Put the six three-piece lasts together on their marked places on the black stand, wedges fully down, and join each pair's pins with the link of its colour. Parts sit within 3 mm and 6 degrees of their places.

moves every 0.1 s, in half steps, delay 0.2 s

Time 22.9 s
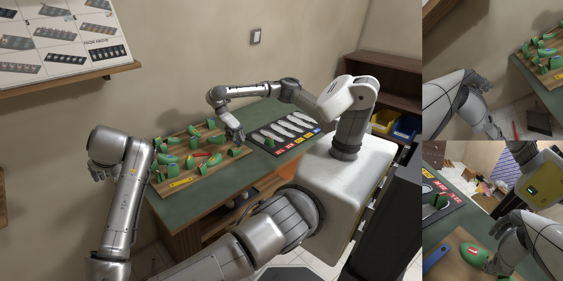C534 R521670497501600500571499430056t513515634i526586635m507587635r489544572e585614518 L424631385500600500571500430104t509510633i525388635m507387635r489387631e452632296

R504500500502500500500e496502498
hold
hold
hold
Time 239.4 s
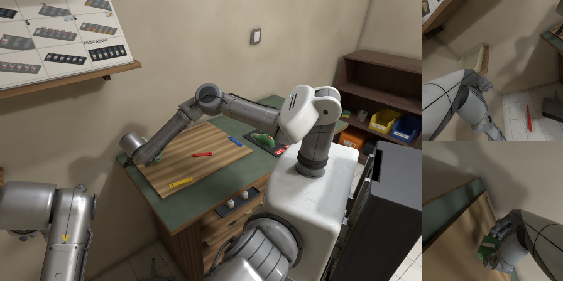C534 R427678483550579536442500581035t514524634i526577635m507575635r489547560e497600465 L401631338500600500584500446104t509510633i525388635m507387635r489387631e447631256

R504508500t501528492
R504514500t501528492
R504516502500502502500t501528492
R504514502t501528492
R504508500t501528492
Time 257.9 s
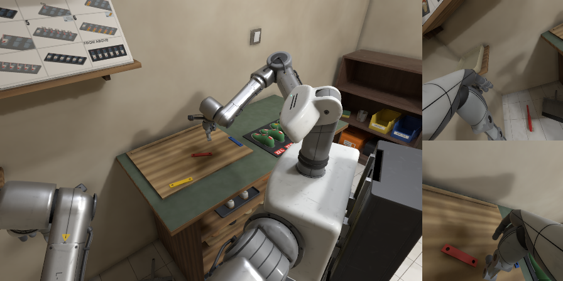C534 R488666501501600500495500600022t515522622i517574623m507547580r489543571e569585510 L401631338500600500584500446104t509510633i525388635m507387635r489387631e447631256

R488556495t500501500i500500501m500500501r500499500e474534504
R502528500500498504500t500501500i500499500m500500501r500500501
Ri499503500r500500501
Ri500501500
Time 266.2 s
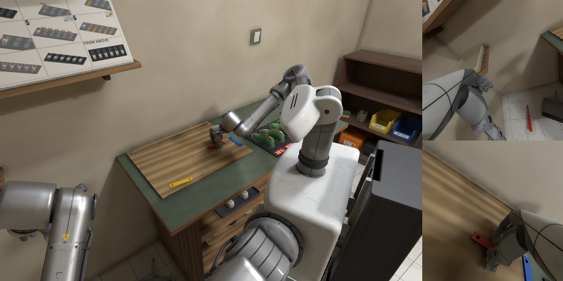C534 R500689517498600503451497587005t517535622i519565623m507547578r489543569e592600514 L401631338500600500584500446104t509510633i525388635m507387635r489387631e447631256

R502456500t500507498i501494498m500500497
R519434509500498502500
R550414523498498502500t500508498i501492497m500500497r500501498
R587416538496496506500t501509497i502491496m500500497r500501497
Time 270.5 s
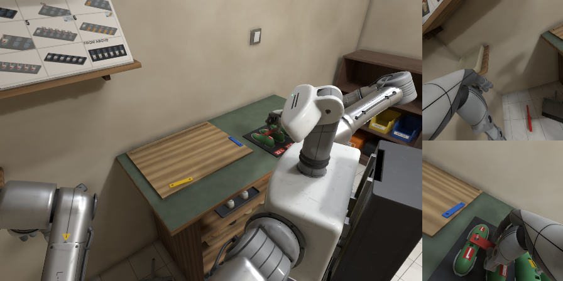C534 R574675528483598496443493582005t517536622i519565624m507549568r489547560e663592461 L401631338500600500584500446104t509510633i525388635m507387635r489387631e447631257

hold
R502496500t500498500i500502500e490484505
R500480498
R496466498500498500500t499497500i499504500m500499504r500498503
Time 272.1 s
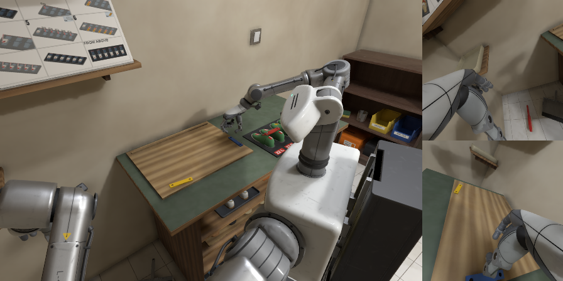C534 R516669515496599489401495484018t516527622i517575623m507547580r489544571e626592501 L401631339500600500584500446104t509510633i525388635m507387635r489387631e447632257

R396498421504420504500
R404498413504418504500e354536530
R413498404504418504500
R419500397504418504500
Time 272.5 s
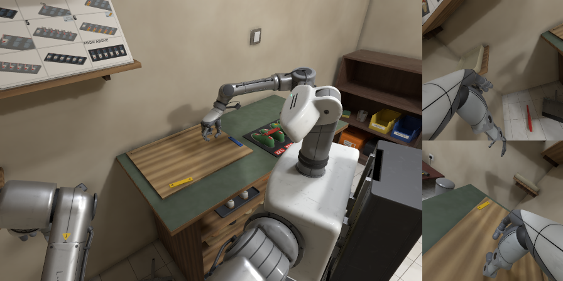C534 R493669500501600492427495432018t516527622i517575623m507547580r489544571e597603514 L401631338500600500584500446104t509510633i525388635m507387635r489387631e447631257

R426504391502420504500
R432508387502420504500e348534479
R439514380502420504500e345526463
R443522378500420504500e346530449
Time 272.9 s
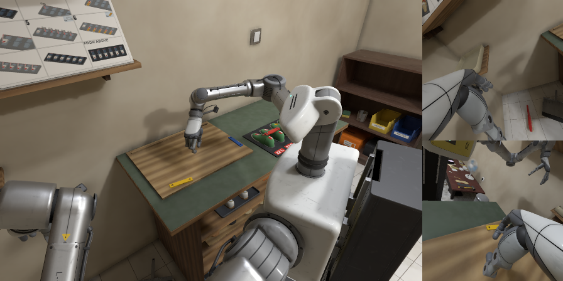C534 R476670478503600495478496402018t516527622i517575623m507547580r489544571e566610515 L401631338500600500584500446104t509510633i525388635m507387635r489387631e447631256

R452534387500428504500e364536443
R461540406500440504500
R480544437500462502500
R492540469500482502500
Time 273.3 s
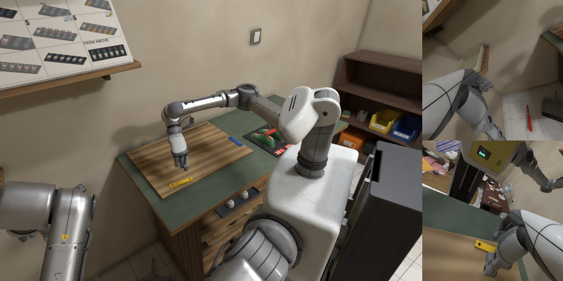C534 R464675454502600497533497406018t516527622i517575623m507547580r489544571e537616506 L400631338500600500584500446104t509510633i525388635m507387635r489387631e447632257

R497524492500494502500
hold
hold
hold
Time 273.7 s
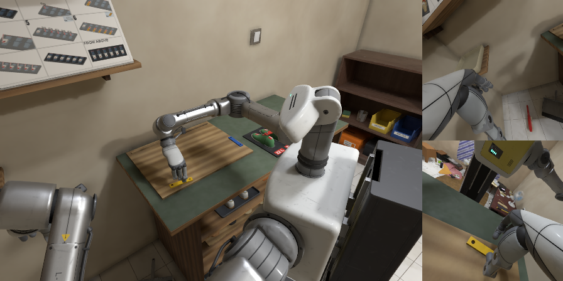C534 R462682448502600497545497411018t516527622i517575623m507547580r489544571e527622500 L401631338500600500584500446104t509510633i525388635m507387635r489387631e447631256

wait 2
R504498502
hold
R504498502
hold
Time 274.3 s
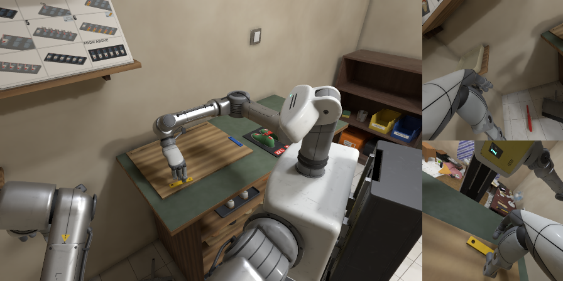C534 R462682448502600498545497411018t516527622i517575623m507547580r489544571e527622500 L401631338500600500584500446104t509510633i525388635m507387635r489387631e447631256

hold
R502516502
R502532502
R502534500
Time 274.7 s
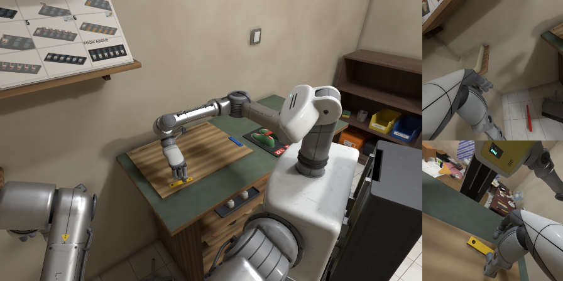C534 R462682449502600498545497411018t516527622i517575623m507547580r489544571e527622500 L401631338500600500584500446104t509510633i525388635m507387635r489387631e447631256

R502524500
R504512500
R504504500
Re494496496
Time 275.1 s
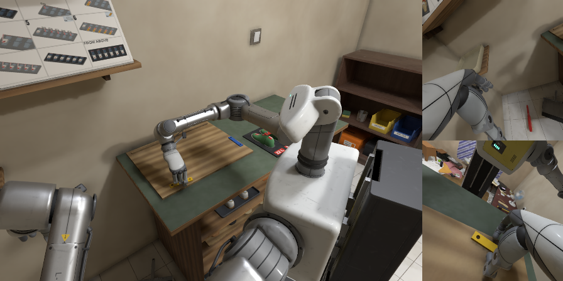C534 R462689449502600497545497411018t516527622i517575623m507547580r489544571e527626500 L401631338500600500584500446104t509510633i525388635m507387635r489387631e447631256

hold
hold
Rt500502500i500499500
Rt501505500i500496500
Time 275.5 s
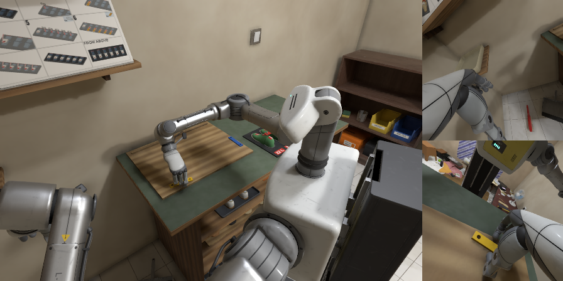C534 R462689449502600498545497411018t516527622i517575623m507547580r489544571e526625500 L401631338500600500584500446104t509510633i525388635m507387635r489387631e447632256

hold
Rt501505500i501496500
Rt501505500i501496500
Rt501505500i501496500
Rt501505500i500496500
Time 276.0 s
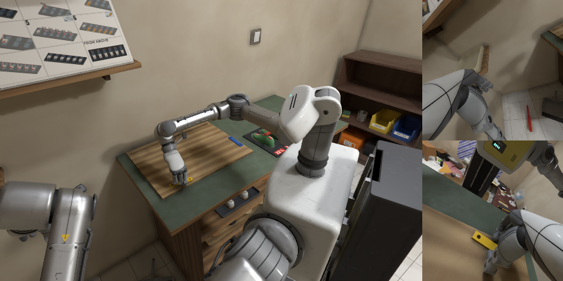C534 R462689449502600498545497411011t517532622i518571623m507547580r489544571e526625500 L401631338500600500584500446104t509510633i525388635m507387635r489387631e447631256

Rt501505500i500496500
Rt500501499i500499499
Rt500504498i500496498m500500498r500500498
Rt500504498i501496498m500500497r500500497
R502492500t500505499i501495499m500500496r500500497
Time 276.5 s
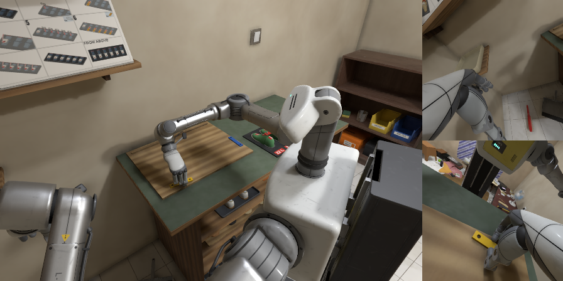C534 R462689449502600498545497411005t517536622i518568623m507547580r489544571e526625500 L401631338500600500584500446104t509510633i525388635m507387635r489387631e447631256

R502484500t500504499m500500497r500500497
R502468502t500504499m500500497r500500497
R506450504t500505499i500494498m500500497
R525422516500512500500t500506498i501494497r500501498e532456522 Le498498502
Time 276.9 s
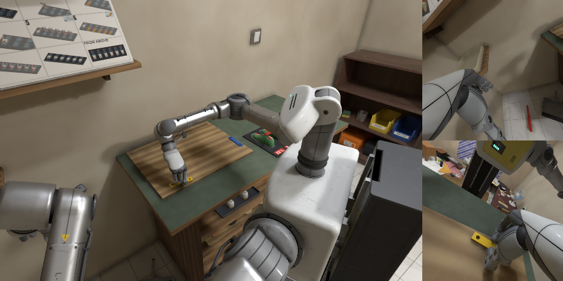C534 R462687449502600498545497411004t517537622i519567624m507547576r489544567e527624500 L401631338500600500584500446104t509510633i525388635m507387635r489387631e447631256

R548406533500528500500t500508498i501493497m500501497r500501498e565444540
R580412557500546498500t500509497i501492496r500501497e614438556
R604434575500560496500t500510497i501491496m500501497e651450560
R618456584498568494500t501511496i502490496r500501497e680456551
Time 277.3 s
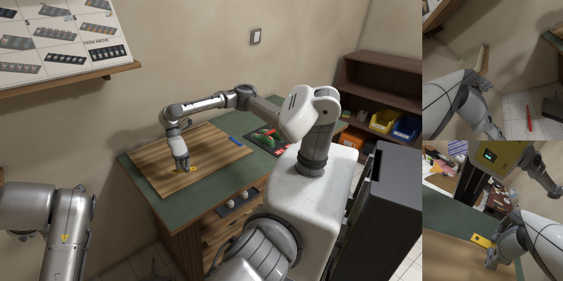C534 R468671453501600498533498406004t517537622i518566623m507548572r489545565e534616505 L400631338500600500584500446104t509510633i525388635m507387635r489387631e447631256

R622470588498572494500t501511496m500500497e691456533
R625482589498574494500t501510496r500501498e695458510
R625490589498574494500t500510496e696458488
R624496587496572494500t500510496
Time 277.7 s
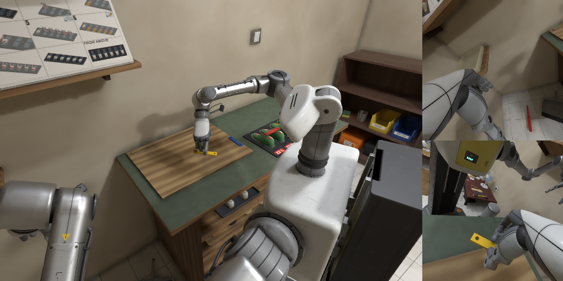C534 R492663470503600497484497401004t517537622i519566624m507548569r489546561e570605515 L401631338500600500584500446104t509510633i525388635m507387635r489387631e447631256

R624498587496572496500t500510496
R625498589498572494500t500510496
R624498587498572494500t500510496
R624500585496572496500t500510496
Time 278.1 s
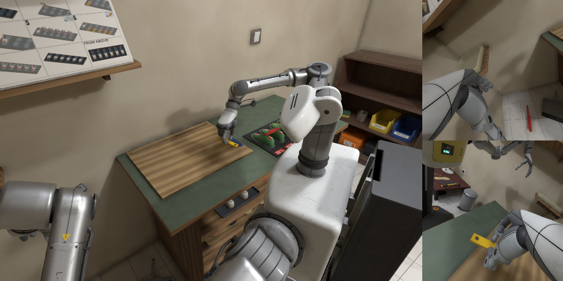C534 R518662489503600493436496423004t517537622i519567624m507548568r489546561e610596509 L401631338500600500584500446104t509510633i525388635m507387635r489387631e447631256

R624500587496572496500t500510497
R625498589496574496500t500510497
R622498586498572498500t500510497e572466413
R624498585498572498500t500510496
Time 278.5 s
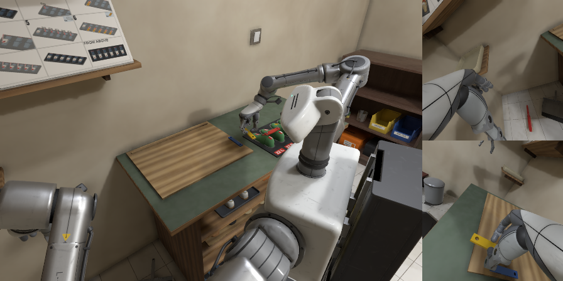C534 R543662507500599488406496466004t517537622i519566624m507548568r489546561e637586490 L401631338500600500584500446104t509510633i525388635m507387635r489387631e447631256

R624498587496572498500t500510496
R624500587496572498500t500510496
R622502588498572500500t500510496
R622504586498572500500t500510496
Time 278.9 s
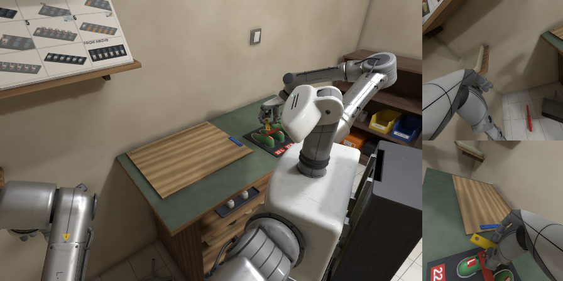C534 R569662525494599486402496518004t517537623i519566624m507548568r489546561e650579473 L401631338500600500584500446104t509510633i525388635m507387635r489387631e447631256

R622506584498572500500t500510496
R612510576498566500500t500510496
R595512565500556500500t500510496
R566516548500538500500t500510496e496498504
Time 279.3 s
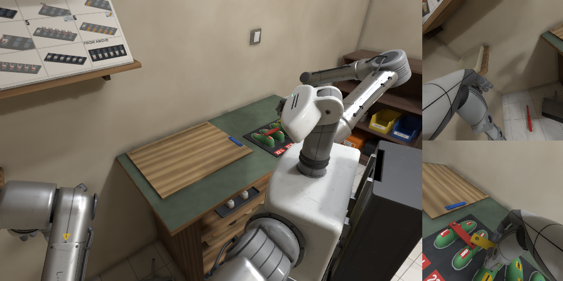C534 R594663543486598489424497565004t517537622i519566624m507548568r489546561e653575464 L401631338500600500584500446104t509510633i525388635m507387635r489387631e447631257

R538518527500522500500t500510496
R515512511502510500500t500510496
Rt500510496
Rt500510497
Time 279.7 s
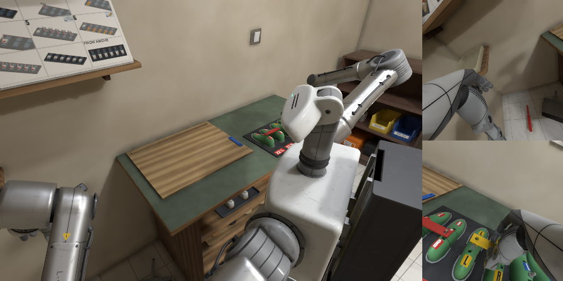C534 R606666552482598491442497582004t517537622i519566624m507548568r489546561e653574464 L401631338500600500584500446104t509510633i525388635m507387635r489387631e447631257

Rt500510497
Rt500510496
Rt500510496
Rt500510496
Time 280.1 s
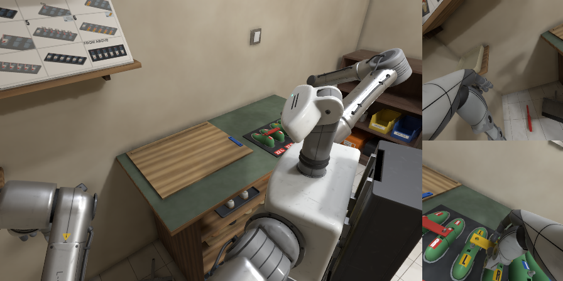C534 R606666552483598493443496582004t517537623i519566624m507548568r489546561e652574464 L401631338500600500584500446104t509510633i525388635m507387635r489387631e447631257

R498500496t500510496
Rt500510496
R500498498t500510496
Rt500510496
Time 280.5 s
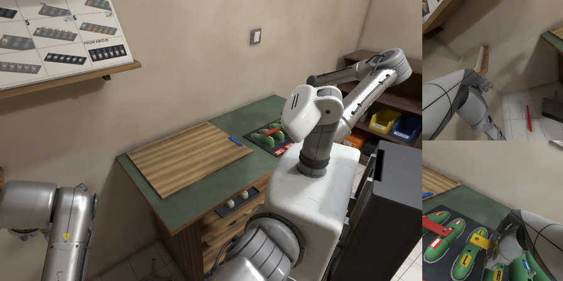C534 R606667552483598493443496582004t517537623i519566624m507548568r489546561e652574465 L401631338500600500584500446104t509510633i525388635m507387635r489387631e447631257

Rt500510496
R502504498502500502500t500510496
R502512496506498502500t500510496
R504516496508498501500t500510496
R504514498t500510497
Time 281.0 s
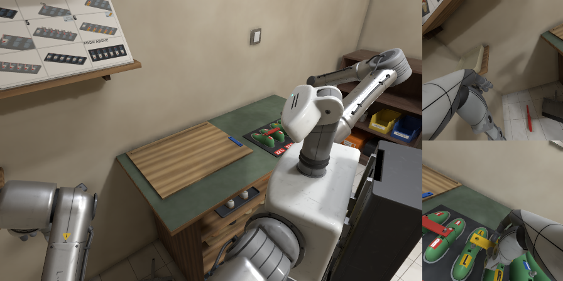C534 R606667552482598494443495582004t517537622i519566624m507548568r489546561e652574465 L401631338500600500584500446104t509510633i525388635m507387635r489387631e447631257

R502512498t500510497
R500512498t500510496
R500512498t500510496
R502512498t500510496
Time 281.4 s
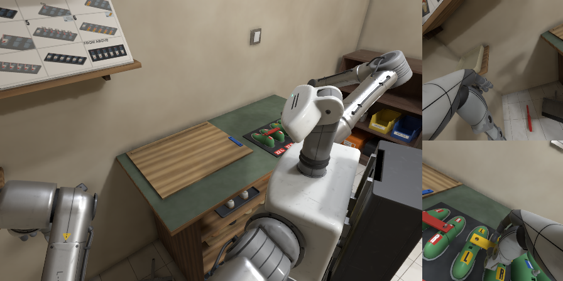C534 R606670552482598496442492581004t517537623i519566624m507548568r489546561e653576465 L401631338500600500584500446104t509510633i525388635m507387635r489387631e447631257

R502508498t500510496
R502506498t500510496
Rt500510496
Rt500510496
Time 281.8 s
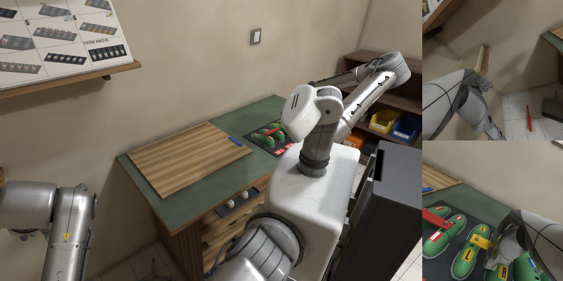C534 R606673552482598496442492581004t517537623i519566624m507548568r489546561e653577466 L401631338500600500584500446104t509510633i525388635m507387635r489387631e447631257

Rt500510497
R502500500t500510497
Rt500510497
Rt500505498i501495497
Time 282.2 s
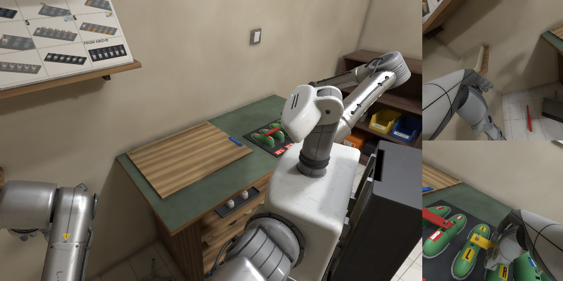C534 R606673551482598496442492581004t517537623i519566624m507548568r489546561e653577466 L401631338500600500584500446104t509510633i525388635m507387635r489387631e447631257

Rt500500499i500500501
Rt500499500i500501500
hold
R500488498t500498501i500502500
R500470498t500498500
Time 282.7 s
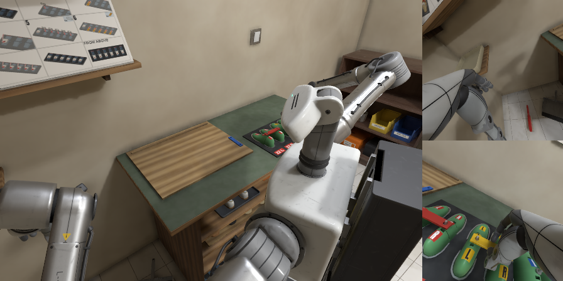C534 R606673552482598496442492581004t517537622i519567624m507548568r489546561e653577466 L401631338500600500584500446104t509510633i525388635m507387635r489387631e447631257

R487462493502492500500t499494500i499505500m500499504r500499503
R461472485502478498500t499492499i499506499m500499507r500499506
R424486475502458496500t499494500i499504500m500498508r500499506
R389494466504440494500m500500507r500499506
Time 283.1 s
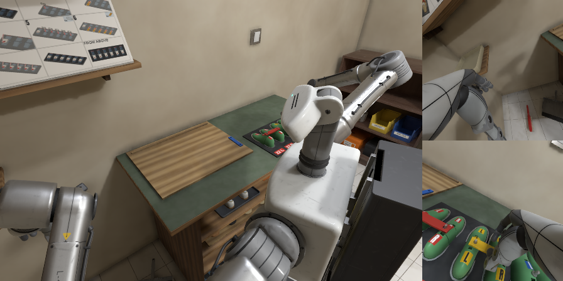C534 R605669551482598496441492580008t517534623i519569624m507548569r489546561e654576464 L401631338500600500584500446104t509510633i525388635m507387635r489387631e447631257

R365494457506426494500t500499500m499500505r500499505
R354496450506420496500r500499504
R350498448506416496500
R348500449508416497500
